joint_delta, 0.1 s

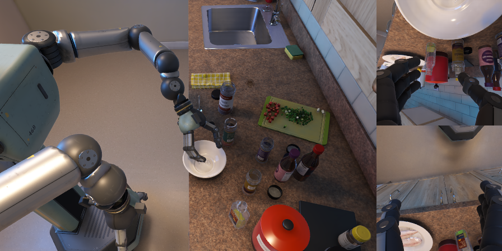R joints 137 47 -126 116 -78 28 62, 470 -273 171, 0 0 -100, 0 100 0, 126, tips 0 -75 145, 23 74 147, 0 74 147, -23 74 147. L joints 80 34 -73 100 -51 -19 5, 668 -22 155, 54 -57 -62, 74 67 2, 62, tips 0 41 145, 23 -39 146, 0 -39 147, -23 -39 147. Torso joints 734. Camera 651 -460 828, -7 62 -78, 100 8 -2

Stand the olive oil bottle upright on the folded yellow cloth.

R501500500500499501499500 L529400485361479556449499t500500500i500500500m500500500r500500500
